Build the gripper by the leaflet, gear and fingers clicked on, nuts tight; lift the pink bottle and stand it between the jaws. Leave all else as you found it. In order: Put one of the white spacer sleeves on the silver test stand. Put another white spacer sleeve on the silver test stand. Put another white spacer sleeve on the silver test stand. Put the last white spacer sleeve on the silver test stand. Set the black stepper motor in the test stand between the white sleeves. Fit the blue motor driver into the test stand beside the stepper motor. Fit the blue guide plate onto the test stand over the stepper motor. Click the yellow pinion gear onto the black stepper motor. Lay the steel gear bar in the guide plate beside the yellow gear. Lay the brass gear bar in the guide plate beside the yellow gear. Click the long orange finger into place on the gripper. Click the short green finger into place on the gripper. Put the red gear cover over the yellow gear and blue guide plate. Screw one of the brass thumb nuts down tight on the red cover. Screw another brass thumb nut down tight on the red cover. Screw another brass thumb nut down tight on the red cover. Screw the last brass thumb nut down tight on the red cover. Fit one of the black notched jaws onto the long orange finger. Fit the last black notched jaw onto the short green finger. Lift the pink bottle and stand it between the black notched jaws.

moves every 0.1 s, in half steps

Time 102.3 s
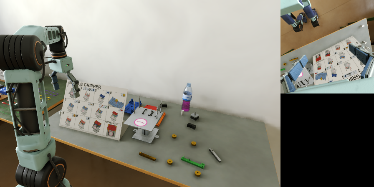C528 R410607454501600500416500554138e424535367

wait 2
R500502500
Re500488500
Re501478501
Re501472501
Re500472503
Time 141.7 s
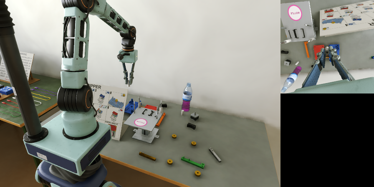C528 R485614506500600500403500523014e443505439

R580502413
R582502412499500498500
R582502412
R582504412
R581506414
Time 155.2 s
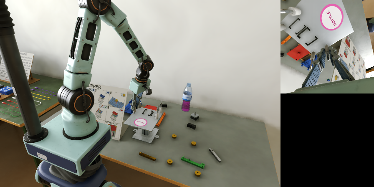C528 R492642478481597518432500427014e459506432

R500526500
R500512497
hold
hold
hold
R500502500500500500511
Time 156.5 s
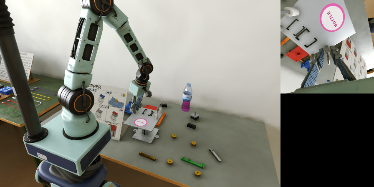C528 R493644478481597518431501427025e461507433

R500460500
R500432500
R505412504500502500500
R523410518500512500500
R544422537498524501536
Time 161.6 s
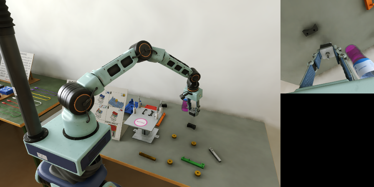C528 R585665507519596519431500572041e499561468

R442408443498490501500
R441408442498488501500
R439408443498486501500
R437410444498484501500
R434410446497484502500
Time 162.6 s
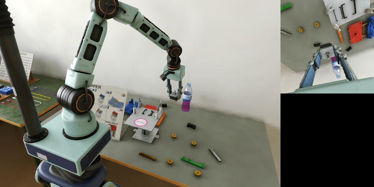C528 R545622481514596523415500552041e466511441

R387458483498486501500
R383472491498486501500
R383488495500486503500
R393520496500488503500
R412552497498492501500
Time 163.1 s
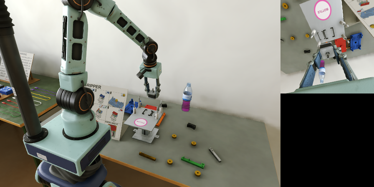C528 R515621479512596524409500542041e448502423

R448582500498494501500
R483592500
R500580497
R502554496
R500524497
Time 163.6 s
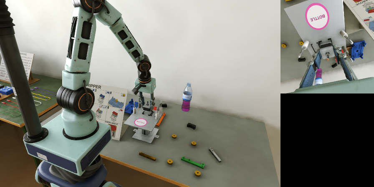C528 R510640479510597524408500540041e454505432

hold
hold
hold
R503502500
R502508499
R502510499
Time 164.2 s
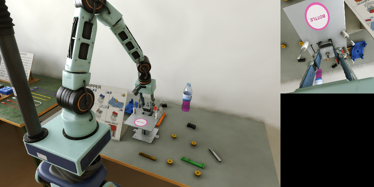C528 R511641479511597524408500540041e455506434

R500510500
R500508500
R500508500
R499510498
R500500500500500500500
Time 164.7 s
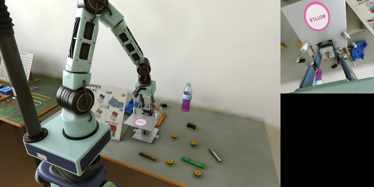C528 R511643478511596525408500540041e457506434

R500498500
hold
hold
hold
hold
R500500497498500501500
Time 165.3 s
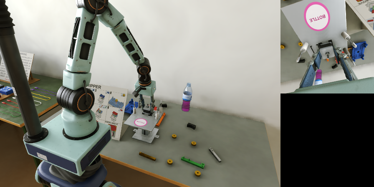C528 R511643478510596524408500540041e456506434

R501502494
R502502496
R503502498
R503500500499500498500
R504500502
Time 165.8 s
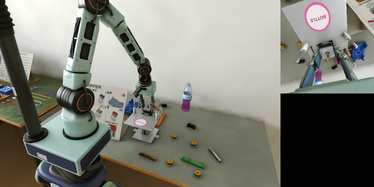C528 R511643478510597524408500539041e457506435

R504498505
R501498504
R498498504
hold
R497498502
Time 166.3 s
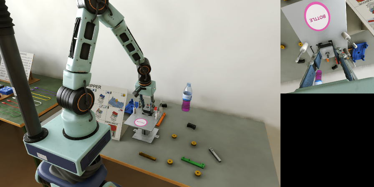C528 R511644479510597523408500539041e457506435

R496498501
R496498498
R496498495
R498498494
R502500496
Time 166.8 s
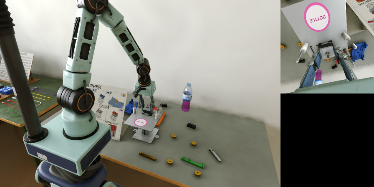C528 R510643478511596524408500539041e456506434

R502500499
R501500502
hold
hold
hold
R500500500
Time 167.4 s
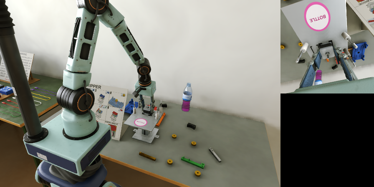C528 R511644478511597524408500540041e457506435

R500504500
R500506500
hold
R500498500
hold
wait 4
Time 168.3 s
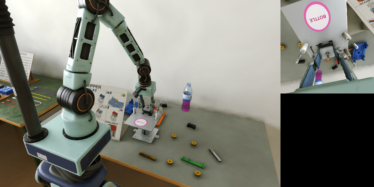C528 R511644478511597524408500540041e457507435

R500500500500500500511
hold
hold
hold
hold
hold
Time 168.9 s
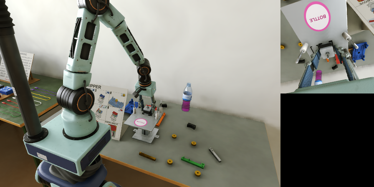C528 R511644478511597524408500540052e457507435

R500480500
R498456501500500500496
R498426501
R495410506498500501500
R477412529494500505500
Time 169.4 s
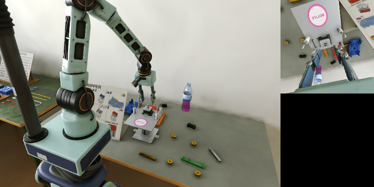C528 R510627480510597523408500540048e449503426

R456430559486500508500
R439466583481498508500
R430496595479498508500
R424516597477498509500
R424522597477500512500
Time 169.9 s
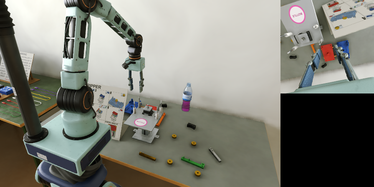C528 R492622503503600504408501539048e446505436

R426528595477500512500
R429532596478498511500
R427538594478498511500
R431544589480498510500
R439556579481500508500
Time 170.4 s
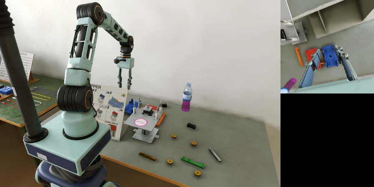C528 R473632528493598482407501538048e446520466

R449562566486500508500
R470558541492500506500
R487546519498500504500
R496524505
R500508500500500500500
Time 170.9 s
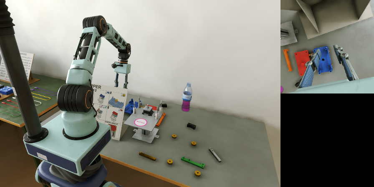C528 R467644536490597476408500538048e447534480

R502500499
hold
hold
B500505500
B500513500
B500521500
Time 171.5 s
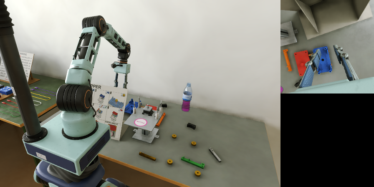C528 R465644536490596476408500538048e445534481

B499527500
B499529500
B499528500
B500524500
B500518500
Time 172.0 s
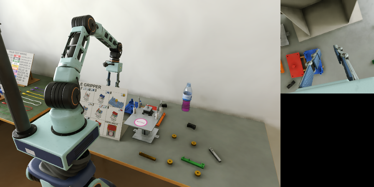C528 R451644542490596476408500538048e431534487

B500509500
hold
hold
hold
hold
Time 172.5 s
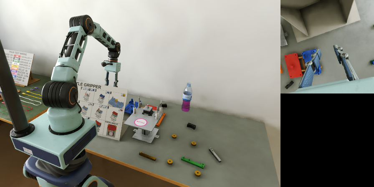C528 R450644543490596476408500538048e429534488

hold
R498488504
R491480511502500499500
R472498537508500497500
R454524566514500495500
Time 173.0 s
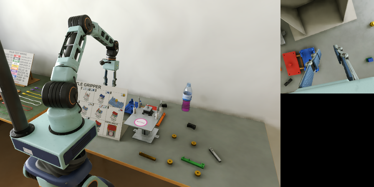C528 R447642547491597478408500538048e428534488

R438542584517498493500
R433546592520498490500
R433546592525500490500
R433546592527500490500
R433546592527500490500
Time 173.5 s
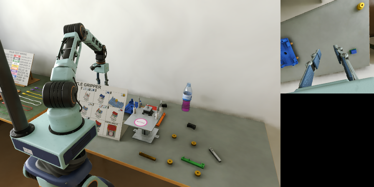C528 R428655573500600499407501537048e418544495

R432548594527498490500
R435548594527498490500
R436546593527500490500
R438542589524500492500
R445540577518500494500
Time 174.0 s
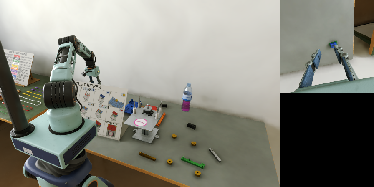C528 R410667597508598520407501536048e405561502

R465540550512500496500
R486538525
R497520510
hold
hold
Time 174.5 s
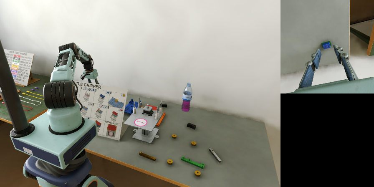C528 R407673602510597523407500537048e402571505

hold
R502516499500498500500
R502532499500496500500
R502538499
R500528500
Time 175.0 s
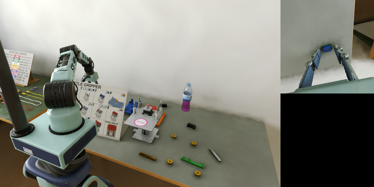C528 R407679602509597524406500535048e403574505

R500516500
hold
hold
R500500500500500500468
hold
hold
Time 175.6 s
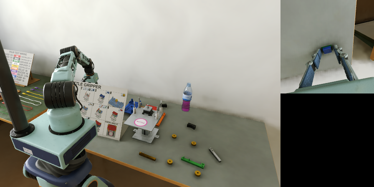C528 R407681602509597524406500535041e403576506

hold
hold
hold
hold
hold
R502480496
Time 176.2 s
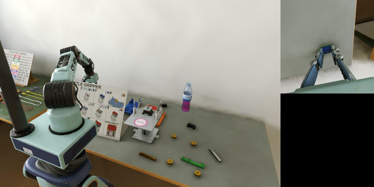C528 R407681602509597524406500535027e403576506

R509458489500504500500
R530444466500510500500
R553446440500516500500
R568446424500522500500
R574448417497526500500
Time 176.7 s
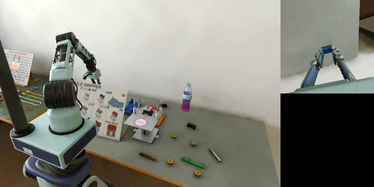C528 R417668590511596524411499545027e404554499

R576452413496528498500e501420457
R578454414496530498500e501430457
R578454414497532500500e506436456
R578456414497534500500e508442457
R579454411497536500500
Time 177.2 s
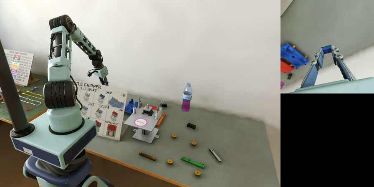C528 R438655567517596520427499568027e406533487

R578454414497536500500
R578456414497538500500
R578456414497538500500
R577454415497538500500
R578454414497538500500
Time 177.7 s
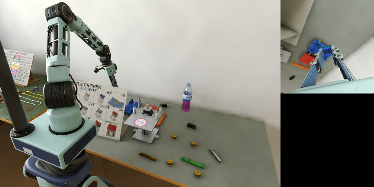C528 R459642543522597512455499589027e410521474

R578454414499538498500
R578454414498538497500
R578454414497538500500
R578454414497538500500
R578456414497536500500
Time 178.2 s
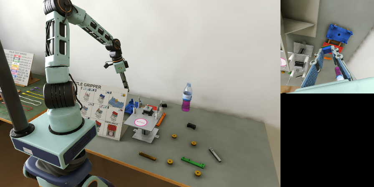C528 R478631522525597504485499599027e415513463

R578454414497536500500
R578454414499534498500
R577456415499532498500e515490479
R578458414499532498500
R578462417497530500500
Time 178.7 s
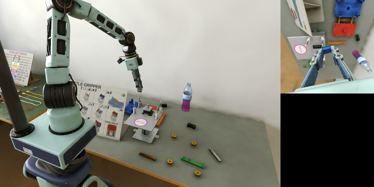C528 R501618496525597496520499598027e420508455

R582470412497528500500
R578490414499524498500
R561534431499520498500
R542578455499514498500
R519602479499508498500
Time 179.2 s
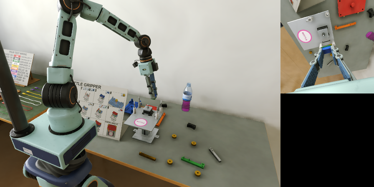C528 R519622476523597489539501592027e430511460

R505604494
R497584500
R498560501
R498530501
R498510501
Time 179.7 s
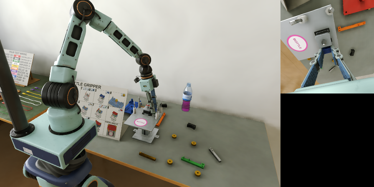C528 R520642475524597489540501591027e437518469

R498500501
hold
hold
R500504500
R502510499
R502512499
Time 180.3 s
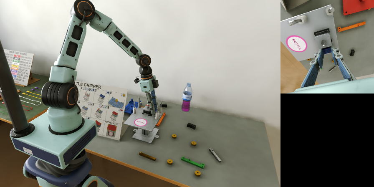C528 R520642475524597489540500591027e438519469

R500512500
R500510500
R502510499
R500500500
hold
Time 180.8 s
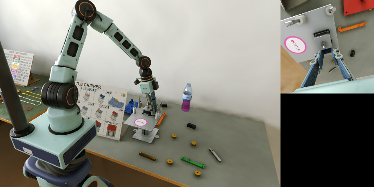C528 R520645475524597490540500592027e439519469

hold
hold
R502500499
hold
hold
R502502499
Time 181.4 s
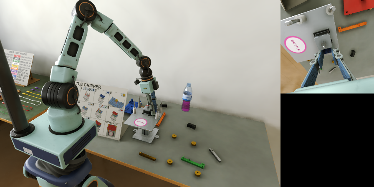C528 R520645475524597489540500591027e439519470

R504504499
hold
R504502502
R502500503
R501500504
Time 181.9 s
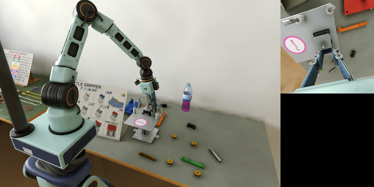C528 R520645475523597489540501592027e439520470

R498500504
R495500504
R494500502500500500500
R494498499
R496500498
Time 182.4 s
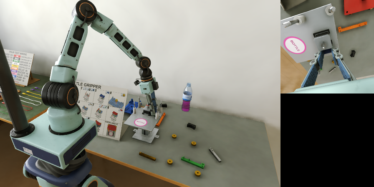C528 R520645475524596489540501591027e438520470

R496500495
R499500496
R502500496
R503500498
R504500499
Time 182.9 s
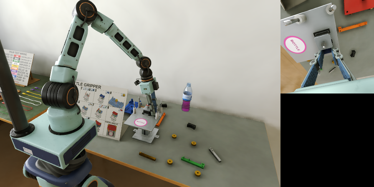C528 R520645475523597489540501592027e439519470

R503500500
R500500503
hold
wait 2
R500502500
R500506500
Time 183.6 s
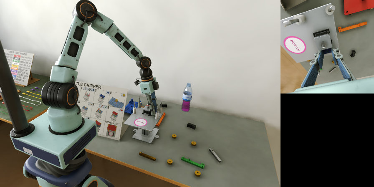C528 R520645475523597489540501591027e439520470

hold
R500500500
hold
hold
hold
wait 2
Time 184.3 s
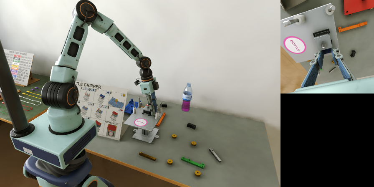C528 R520645475523597489540501591027e439520470

R500500500500500500510
hold
hold
hold
hold
hold
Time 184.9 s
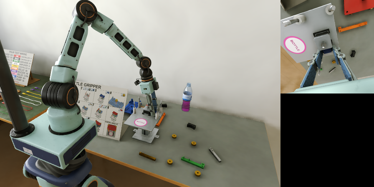C528 R520645475523597489540501591037e439520470

R500482500
R500458500
R500428500
R499410506500498500500
R498410531500484503500
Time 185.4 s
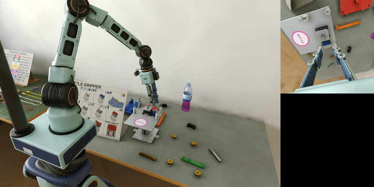C528 R520631476524597489540500592037e433514464

R497422561502470506540
R498456593501458509540
R496494611501452509540
R492524619501448509540
R484538615501444509540
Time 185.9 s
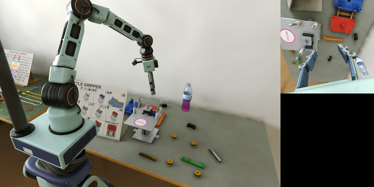C528 R518624503518598499498501600083e436515464

R473548606500440510533
R462558601500438510500
R451568589500438510500
R444572580500440510500
R439576569497442510500
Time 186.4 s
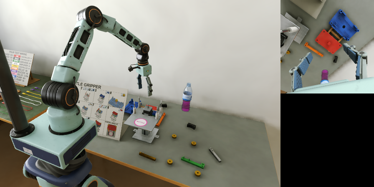C528 R506641527507600504444501583109e443525475

R435580564496442508500
R433582558495446506500
R431582555496450505500
R434578552496458505500e494550544
R444568545498468504500e492548540
